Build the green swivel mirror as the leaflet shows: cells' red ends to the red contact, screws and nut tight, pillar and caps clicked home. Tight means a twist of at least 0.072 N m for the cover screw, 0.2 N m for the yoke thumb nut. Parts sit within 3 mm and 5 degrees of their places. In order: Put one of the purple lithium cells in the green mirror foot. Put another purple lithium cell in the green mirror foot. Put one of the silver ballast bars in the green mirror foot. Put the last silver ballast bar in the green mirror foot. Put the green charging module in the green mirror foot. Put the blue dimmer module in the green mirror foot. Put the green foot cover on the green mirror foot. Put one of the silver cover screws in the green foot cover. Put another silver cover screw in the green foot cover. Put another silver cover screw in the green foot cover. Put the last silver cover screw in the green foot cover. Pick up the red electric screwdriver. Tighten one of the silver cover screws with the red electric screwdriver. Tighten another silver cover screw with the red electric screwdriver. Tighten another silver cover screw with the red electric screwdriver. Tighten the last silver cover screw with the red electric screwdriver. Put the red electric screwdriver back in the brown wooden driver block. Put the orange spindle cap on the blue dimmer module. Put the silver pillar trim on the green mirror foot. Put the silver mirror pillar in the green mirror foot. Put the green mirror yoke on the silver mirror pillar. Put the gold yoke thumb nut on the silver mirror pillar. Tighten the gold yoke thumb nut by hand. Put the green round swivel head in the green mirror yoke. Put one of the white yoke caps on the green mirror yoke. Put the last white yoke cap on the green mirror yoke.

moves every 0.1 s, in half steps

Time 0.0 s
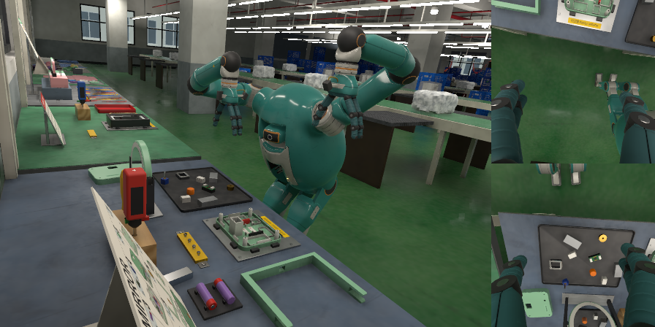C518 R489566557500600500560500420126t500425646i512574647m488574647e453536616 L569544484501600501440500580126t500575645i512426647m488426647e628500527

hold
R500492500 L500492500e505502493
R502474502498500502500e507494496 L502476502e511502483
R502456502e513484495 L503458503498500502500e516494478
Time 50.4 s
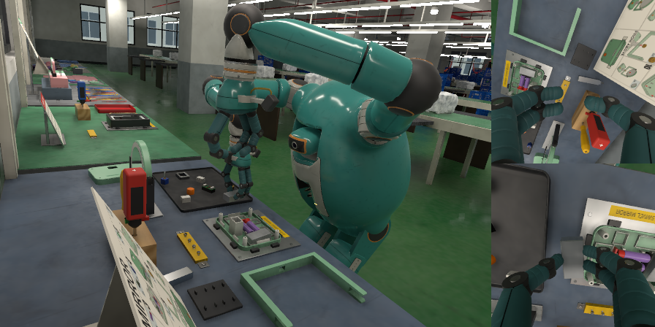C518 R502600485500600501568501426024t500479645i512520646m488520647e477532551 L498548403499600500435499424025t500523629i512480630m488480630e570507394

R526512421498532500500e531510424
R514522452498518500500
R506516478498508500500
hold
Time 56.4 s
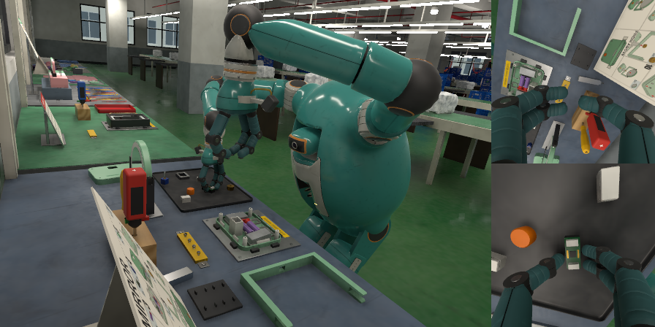C518 R480613523500600500559500581023t500480646i512519647m488521647e475535595 L498548403499600500435499424013t500515629i512486631m488486631e570507394

Rt500505500i500494500m500494500
Rt500505500i500494500m500494500
Rt500501500i500498500m500499500
Rt500505498i500496498m500497498
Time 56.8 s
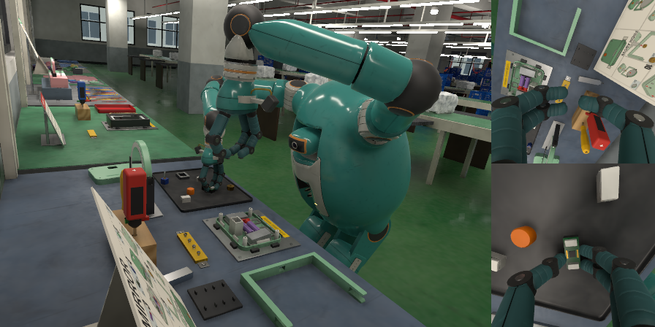C518 R480613523500600500559500581017t500482646i512516648m488517647e475535595 L498548403499600500435499424013t500515629i512486631m488486631e570507394

Rt500509496i500493497m500494497
Rt500512495i500491496m500492497
hold
Ri500491497m500492498
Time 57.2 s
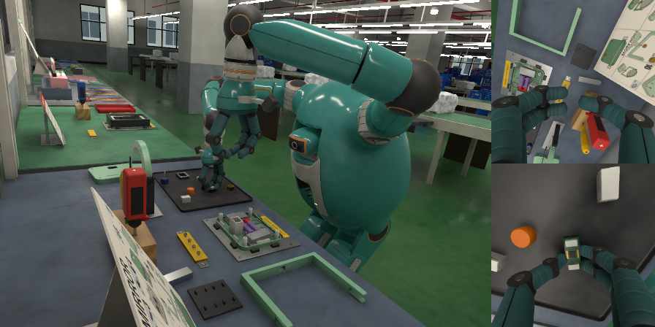C518 R480613523500600500559500581015t500484645i512515647m488517646e475535595 L498548403499600500435499424013t500515629i512486631m488486631e570507394

Rm500492497
hold
hold
R500494500
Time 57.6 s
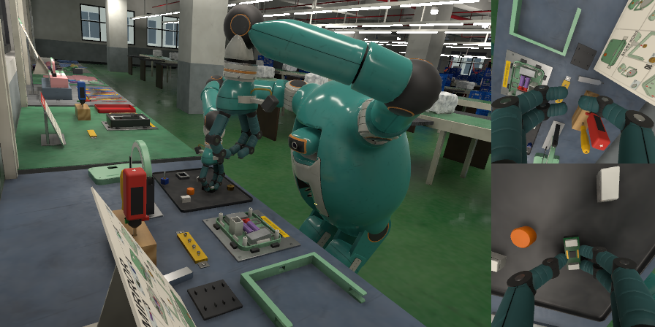C518 R480613523500600500559500581015t500484645i512516647m488516646e475535595 L498548403499600500435499424013t500515629i512486631m488486631e570507394

R502486500
R503478495
R509474486498502498500e498482492
R531474455492508493500e495488468
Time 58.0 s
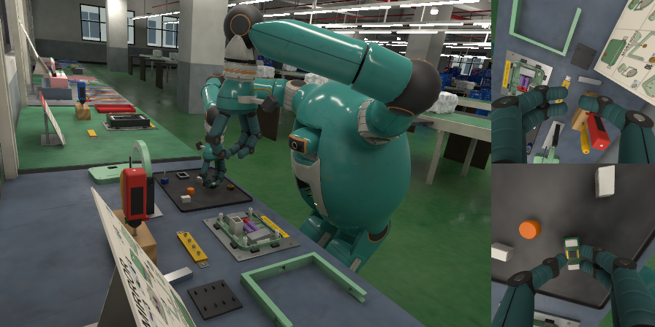C518 R481609521500600499560501580015t500484645i512516647m488516646e474533594 L498548403499600500435499424013t500515629i512486631m488486631e570507394

R553476423490514492500
R564478407490516490500
R567482402487516488500
R567482402487518488500
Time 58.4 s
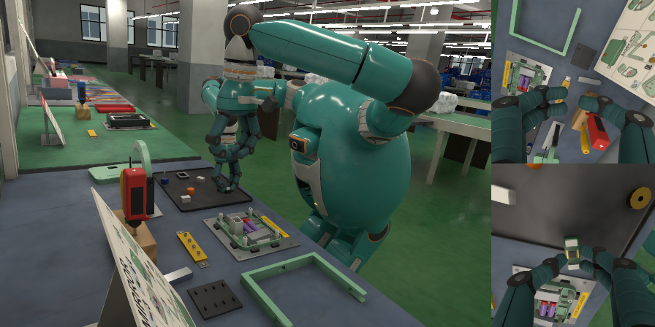C518 R496604500508599490570502572015t500484645i512516647m488516646e473534580 L498548402499600500435499424013t500515629i512486631m488486631e570507394

R568482404487518488500e503508420
R568482404487518488500e508506421
R566484404488516490500e512510422
R567484402486516491500e518510421
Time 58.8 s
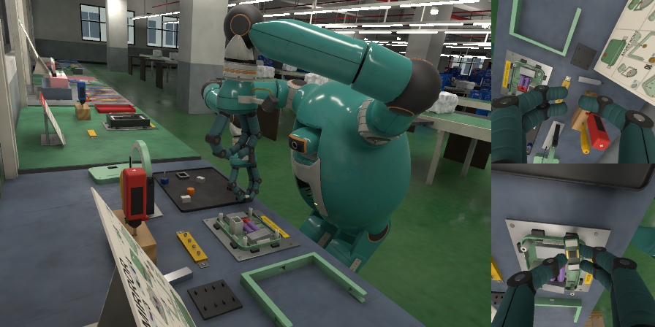C518 R512600478514597479579502562015t500484645i512516647m488516646e475536561 L498548403499600500435499424013t500515629i512486631m488486631e570507394

R568484404485518489500
R564490407487518488500
R560504416488516490500
R541522442491510494500
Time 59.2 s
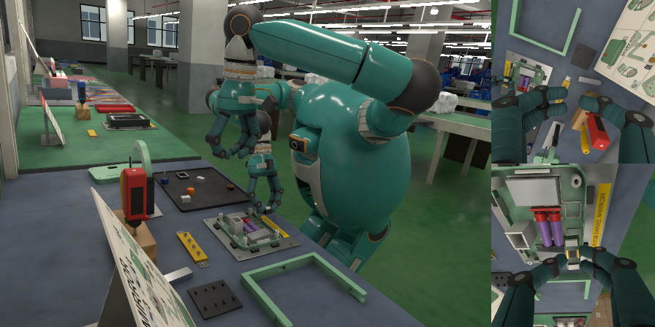C518 R526599458518593469586500551015t500484645i512516647m488516646e480540545 L498548402499600500435499424013t500515629i512486631m488486631e570507394

R519534473
R505526493
hold
hold
hold
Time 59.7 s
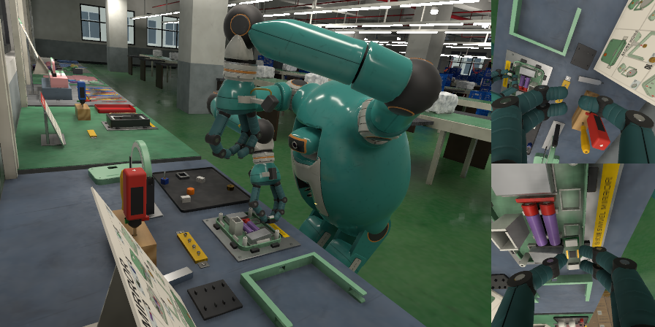C518 R527603456519593468586500551015t500484645i512516647m488516646e482544542 L498548403499600500435499424013t500515629i512486631m488486631e570507394

R498508502500504498500
R497516505501508494500
R497518503
R498516500
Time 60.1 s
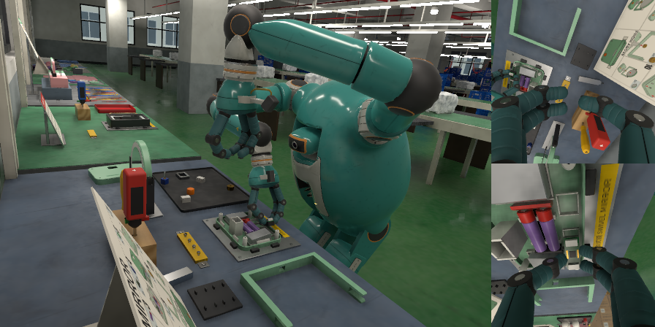C518 R526606457520592468588498548015t500484645i512516647m488516646e482546543 L498548403499600500435499424013t500515629i512486631m488486631e570507394

R502510500
hold
hold
hold
R498502500
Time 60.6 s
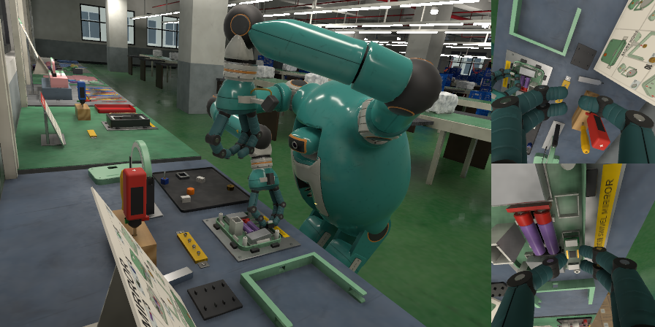C518 R526607457520592468588498548015t500484645i512516647m488516646e482547543 L498548403499600500435499424013t500515629i512486631m488486631e570507394

R498506500
R498506502502500500500
R499504504
hold
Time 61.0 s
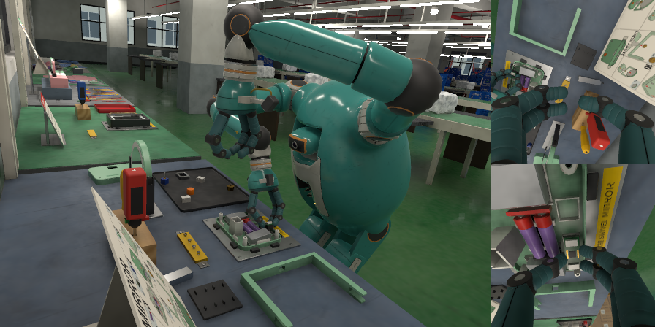C518 R526608457520593468588497548015t500484645i512516647m488516646e482548543 L498548403499600500435499424013t500515629i512486631m488486631e570507394

R498500502
Ri500490496m500493498
hold
hold
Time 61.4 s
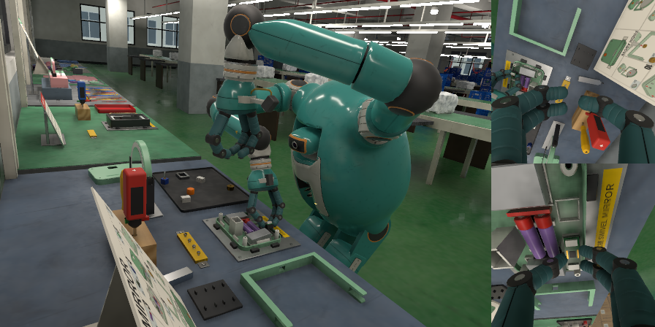C518 R526608457520593468588497548015t500484645i512515647m488516646e482548543 L498548403499600500435499424013t500515629i512486631m488486631e570507394

hold
hold
hold
R498500502
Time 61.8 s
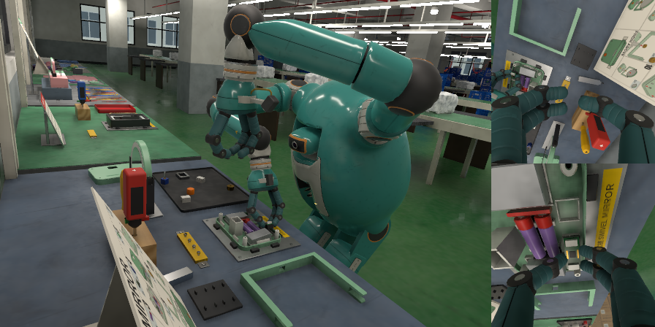C518 R526608457520593468588497548015t500484645i512515647m488516646e482548543 L498548403499600500435499424013t500515629i512486631m488486631e570507394

hold
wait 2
Rt500506498i500495498m500496499
Rt500501500i500499500m500499500
Rt500498500i500501500m500502500
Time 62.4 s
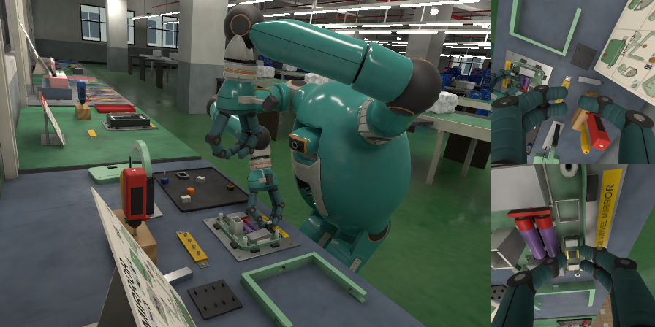C518 R526608458520593468588497548015t500483645i512516647m488517647e482548543 L498548403499600500435499424013t500515629i512486631m488486631e570507394

Rt500497500i500503500m500503500
Rt500496500i500504500m500504500
Rt500496500i500505500m500504500
hold
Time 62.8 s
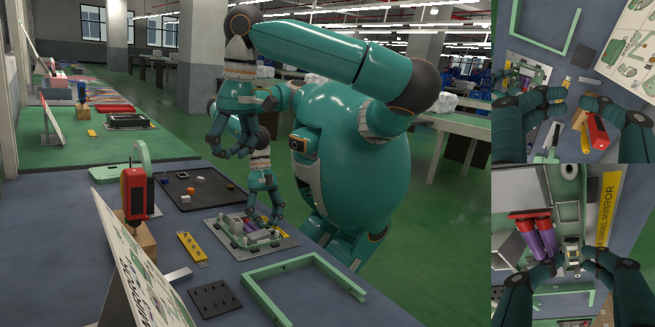C518 R526608458520593468588497548022t500480646i512519647m488520647e482548544 L498548403499600500435499424013t500515629i512486631m488486631e570507394

Rt500497500
Rt500497500
Rt500497500
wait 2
R500488500t500497501
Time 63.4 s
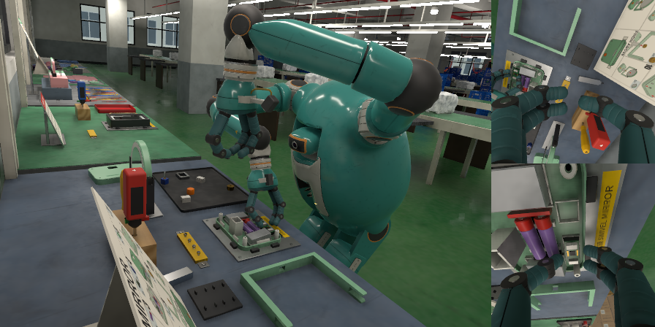C518 R526608458520593468588497548027t500478645i512522647m488522647e482547544 L498548403499600500435499424013t500515629i512486631m488486631e570507394

R500466500e495472497
R485454515503494503500t500499500
R457460548506486507500t500501500
R432472574508480509500
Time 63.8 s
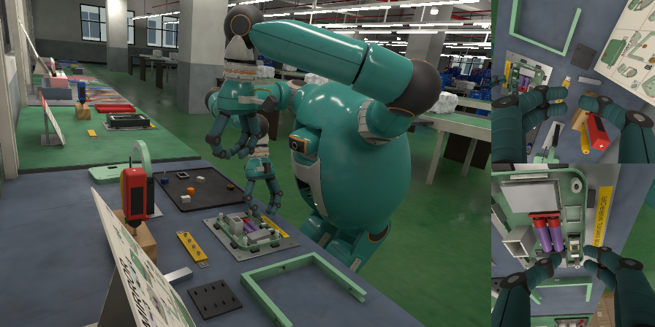C518 R523601461519594470586498551029t500475646i512522647m488522647e479541547 L498548402499600500435499424013t500515629i512486631m488486631e570507394

R420488586510478510500
R419496591513478512500
R419498591513476512500
R417498591513476512500e488476576
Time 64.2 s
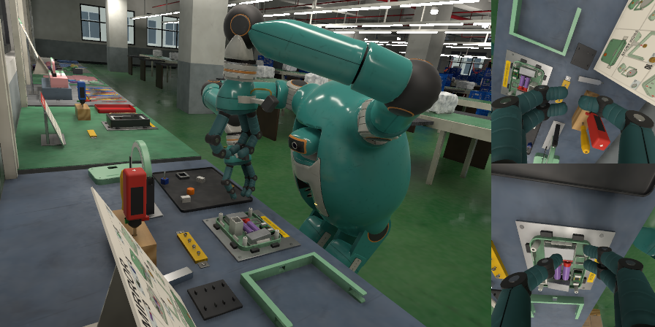C518 R503598483515597482575501566028t500476646i512522647m488522647e474536565 L498548403499600500435499424013t500515629i512486631m488486631e570507394

R417500591511476514500e493474573
R417498591511476514500e497478574
R418500593513476512500e501482571
R419500589513476512500e504482567
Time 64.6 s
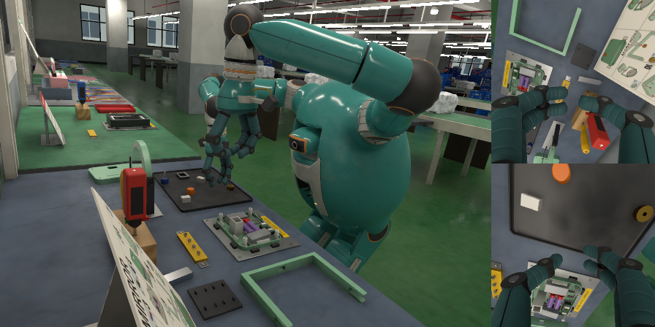C518 R485598503508599492561502579028t500477646i512522647m488522647e473532582 L498548403499600500435499424013t500515629i512486631m488486631e570507394

R421500588511478512500e507484564
R434506573510482510500
R454516553508486509500
R475518528505492505500
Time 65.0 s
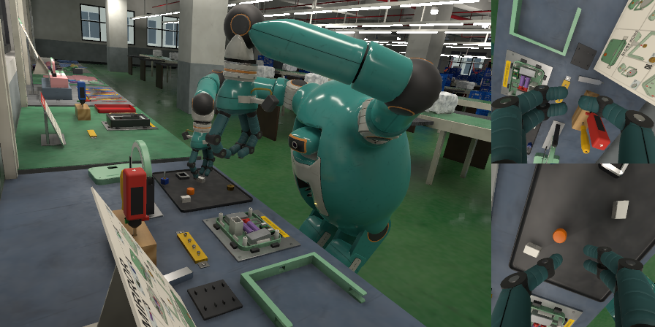C518 R470600519501600499550500587028t500477646i512522647m488522647e475530594 L498548403499600500435499424013t500515629i512486631m488486631e570507394

R490508510
hold
hold
hold
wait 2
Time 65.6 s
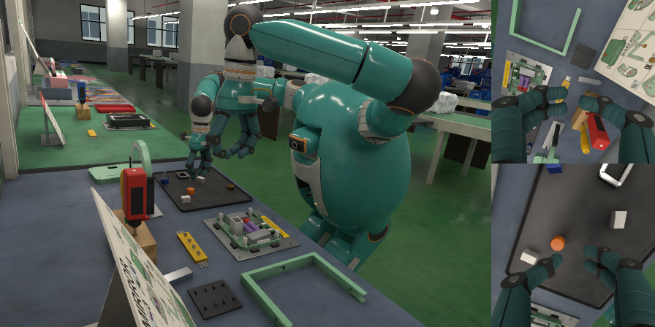C518 R469601521500600500549500587028t500477646i512522647m488522647e475530594 L498548403499600500435499424013t500515629i512486631m488486631e570507394

R502500498
hold
hold
hold
B502498500
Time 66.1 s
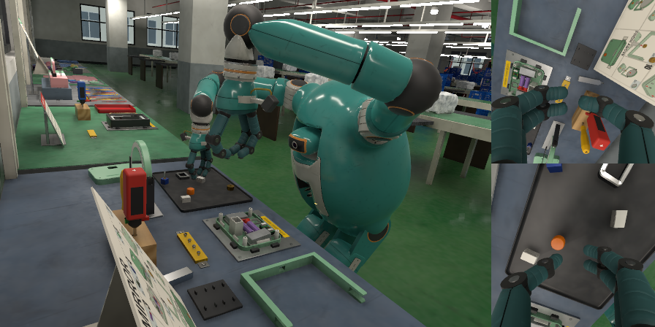C518 R469601520500600500549500587028t500477646i512522647m488522647e475530594 L498548403499600500435499424013t500515629i512486631m488486631e570507394

B508492500
B517485501
B525478501
B531472501
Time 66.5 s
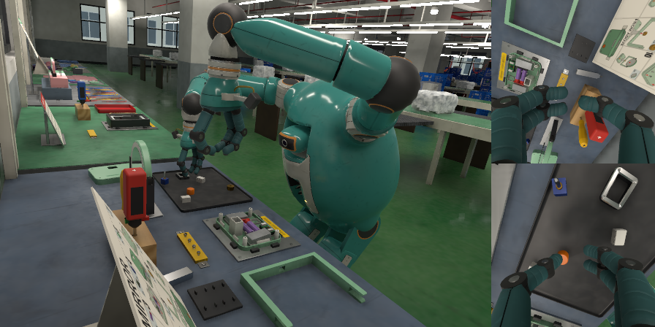C518 R459601524500600500548500588028t500477646i512522647m488522647e466530597 L488548407499600500435499424013t500515629i512486631m488486631e563507397

R496502501 B533470501
B533470501
B530473501
B524478501
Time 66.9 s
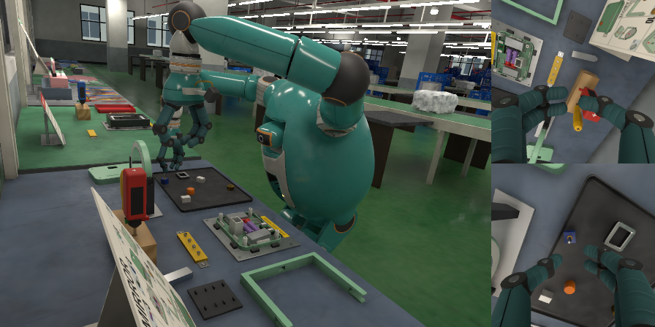C518 R441601532500600500548500588028t500477646i512522647m488522647e448530604 L470548414499600499435499424013t500515629i512486631m488486631e545507404

B516485501
B508493501
hold
hold
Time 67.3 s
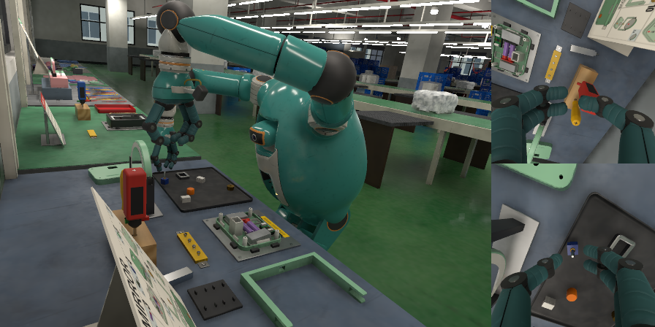C518 R438601533500600500548500588028t500477646i512522647m488522647e442530606 L467548415499600500436499424013t500515629i512486631m488486631e539507407

hold
hold
hold
hold
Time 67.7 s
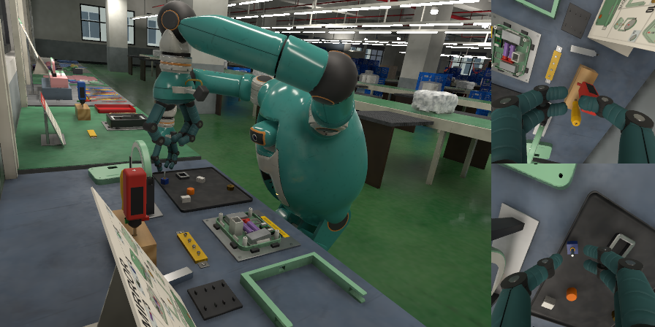C518 R438601533500600500548500588028t500477646i512522647m488522647e443530606 L467548415499600500436499424013t500515629i512486631m488486631e540507407

hold
R503510497t500498500i500502500m500502500
R505522497
R504538499
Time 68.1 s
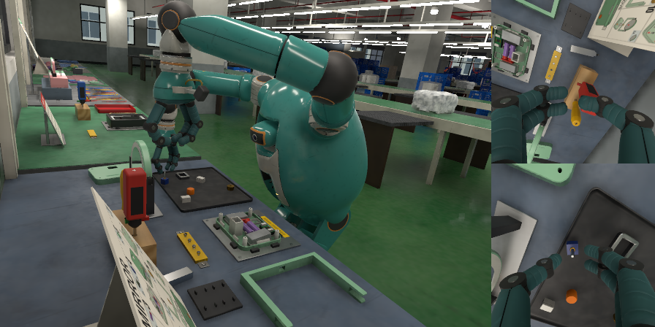C518 R438604532500600500548500588031t500475646i512524647m488524647e442531606 L467548415499600500436499424013t500515629i512486631m488486631e540507407

R502546500
R500538500
R498524500
R500512500
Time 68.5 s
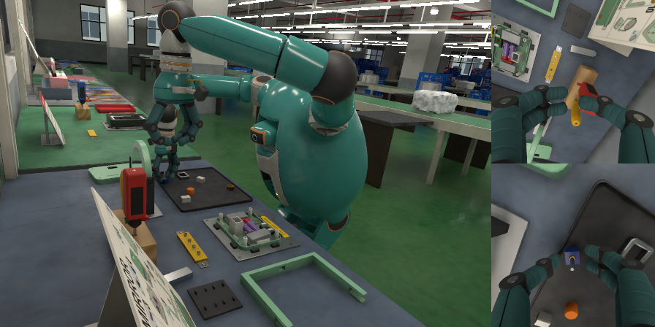C518 R438612532500600500548500588032t500475646i512524647m488524647e442536605 L467548415499600500436499424013t500515629i512486631m488486631e540507407

hold
hold
Rt500505500i500494500m500496500
Rm500495500
Rt500505500i500494500m500495500
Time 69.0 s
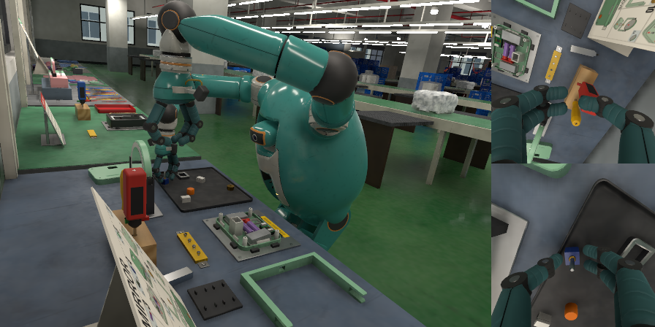C518 R438612532500600500548500588026t500478646i512520647m488521647e442536605 L467548415499600500436499424013t500515629i512486631m488486631e540507407

Rt500505500i500493499m500495500
Rt500505500i500493499m500495500
Rt500505500i500494500m500495500
Rt500500499i500499500m500495500
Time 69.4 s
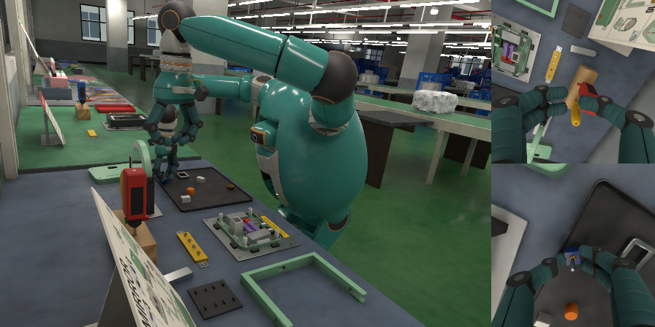C518 R438612532500600500548500588017t500482646i512515647m488517647e442536605 L467548415499600500436499424013t500515629i512486631m488486631e540507407

Rt500503499i500498499m500498499
Rt500507498i500495498m500497499
Rt500508498i500495498
Rm500496498
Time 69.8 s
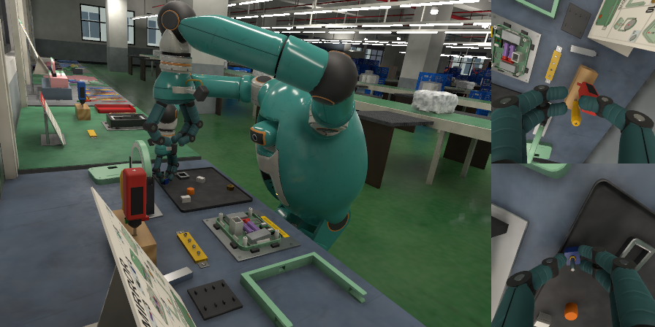C518 R438612532500600500548500588016t500482646i512515647m488516647e442536605 L467548415499600500436499424013t500515629i512486631m488486631e540507407

Ri500494498
hold
hold
R500476500
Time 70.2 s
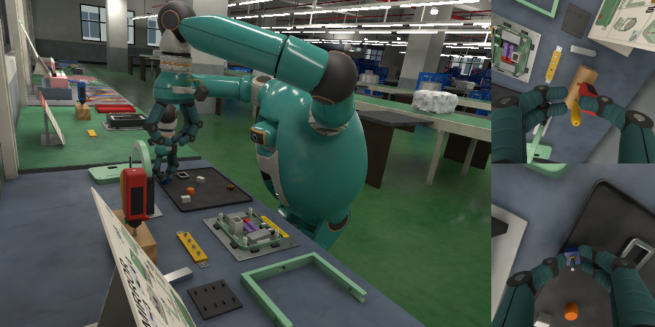C518 R438612532500600500548500588015t500483646i512515647m488516646e442536605 L467548415499600500436499424013t500515629i512486631m488486631e540507407

R507454494500504500500
R540452467498530500500
R577468441500556500500e492486442
R594482425500570500500e493494418
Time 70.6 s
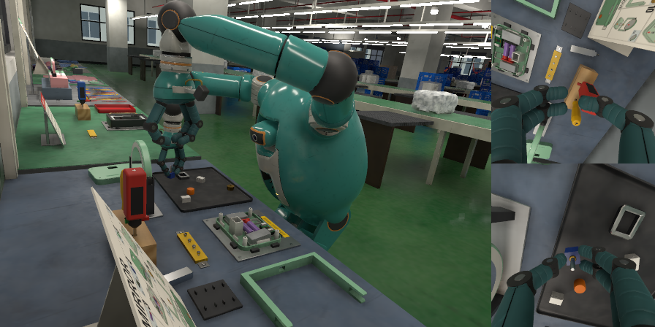C518 R445604528500600500561501579015t500483646i512515647m488516646e441532599 L467548415499600500436499424013t500515629i512486631m488486631e540507407

R600492422500576500500e497502407
R602496421500578500500e503506399
R600496424500578498500e513508395
R600494422498576500500
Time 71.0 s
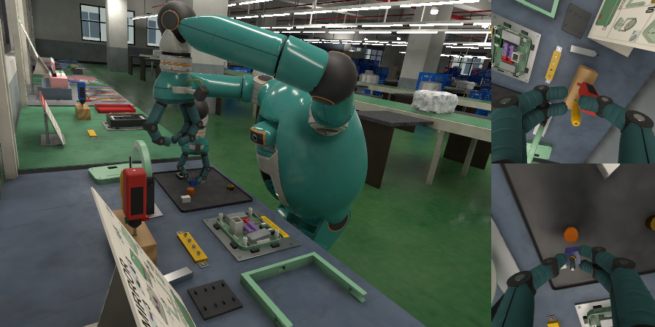C518 R467602510499600500594500534015t500483646i512515647m488516646e442533577 L467548415499600500436499424013t500515629i512486631m488486631e540507407

R602496421498578500500
R602496421500578498500
R600494422500578500500
R600496424498578500500
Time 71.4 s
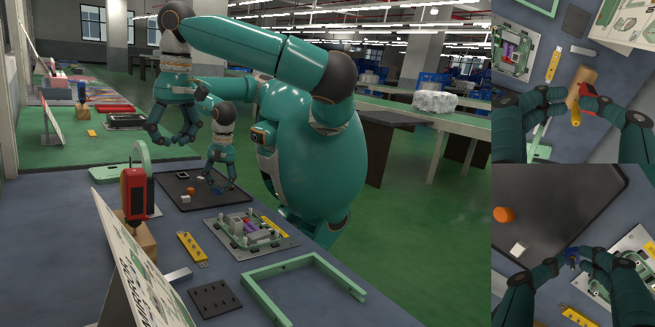C518 R492600491500600501595501469015t500483646i512515647m488516646e451535552 L467548415499600500436499424013t500515629i512486631m488486631e540507407

R602496421496578501500e565498400
R600496424498576500500e574496407
R593500429498570500500e577502418
R568512447498552500500
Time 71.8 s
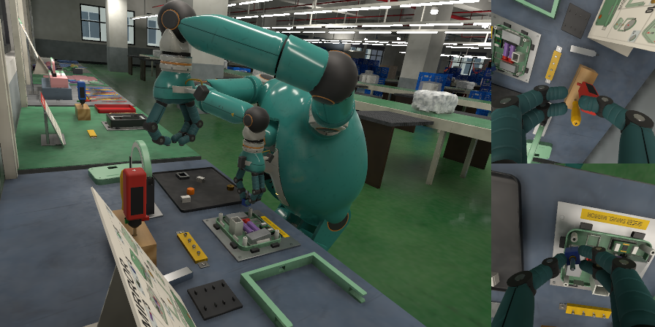C518 R514600474499600501563501423015t500483646i512515647m488516646e467535531 L467548415499600500436499424013t500515629i512486631m488486631e540507407

R542524469498534498500
R517518484498516498500
R503506495
R500500500498500500500
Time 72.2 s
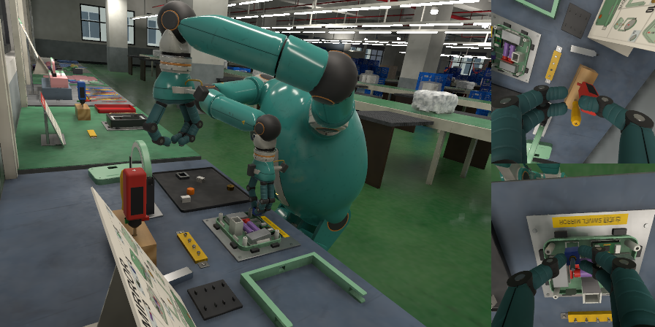C518 R520603470500600500550500414015t500483646i512515647m488516646e472538527 L467548415499600500436499424013t500515629i512486631m488486631e540507407

hold
hold
R496512501501510494500
R494522501504518489500
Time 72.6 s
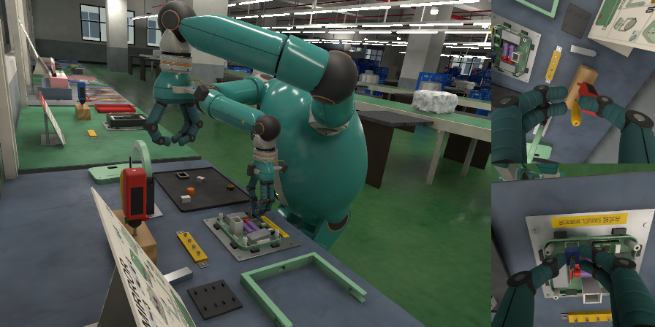C518 R520603470500600500550500413015t500483646i512515647m488516646e471539528 L467548415499600500436499424013t500515629i512486631m488486631e540507407

R497522503503514493500
R498516500
hold
hold
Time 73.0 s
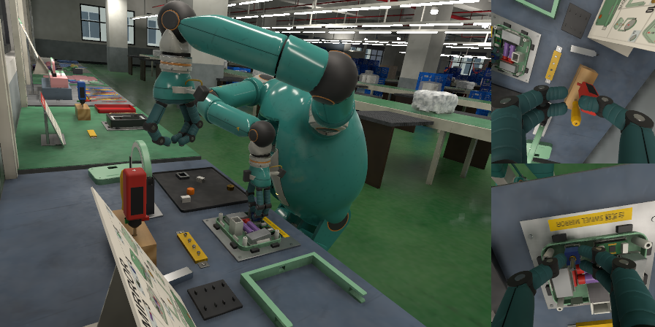C518 R519608470504600501542499409015t500483646i512515647m488516646e471542528 L467548415499600500436499424013t500515629i512486631m488486631e540507407

hold
hold
R502500500
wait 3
R500500500502500500500
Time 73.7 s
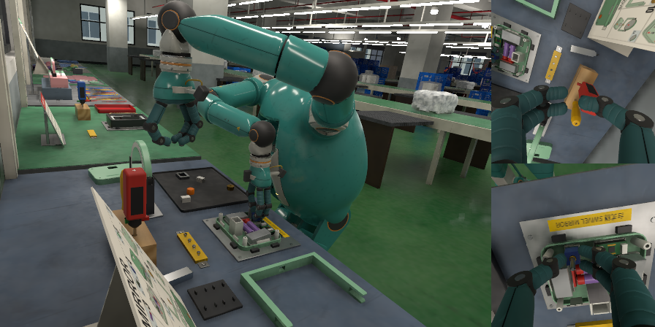C518 R519608470504600501542499409015t500483646i512515647m488516646e471542528 L467548415499600500436499424013t500515629i512486631m488486631e540507407

R498500498
hold
R500500500
hold
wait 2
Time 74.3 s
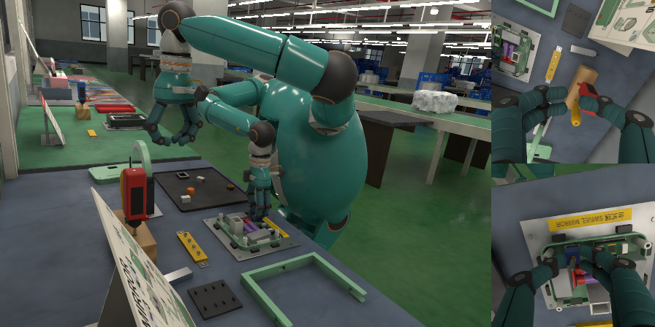C518 R519608470504600502542500409015t500483646i512515647m488516646e471542528 L467548415499600500436499424013t500515629i512486631m488486631e540507407

R500504500m500497500
R500508500
R500510500
R500508500498500500500
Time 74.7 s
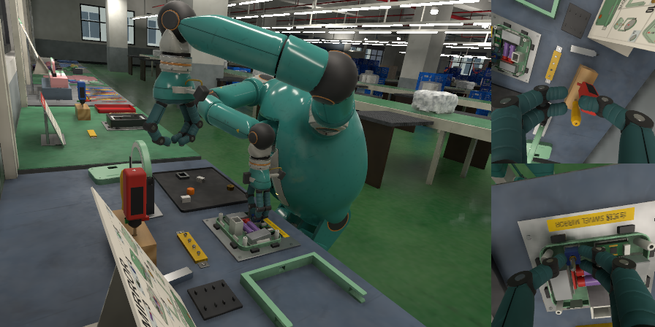C518 R519609470504600502542500409015t500483646i512515647m488516647e471543528 L467548415499600500436499424013t500515629i512486631m488486631e540507407

R500506500
R500506502
R500500500
hold
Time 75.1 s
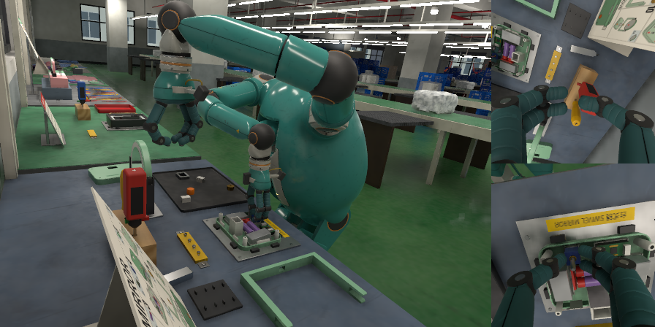C518 R519610470504600501542499409015t500483646i512515647m488516647e471543528 L467548415499600500436499424013t500515629i512486631m488486631e540507407

hold
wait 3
Rt500505498
R502500502t500502499i500497499m500498499
Rt500499500i500501500m500501500
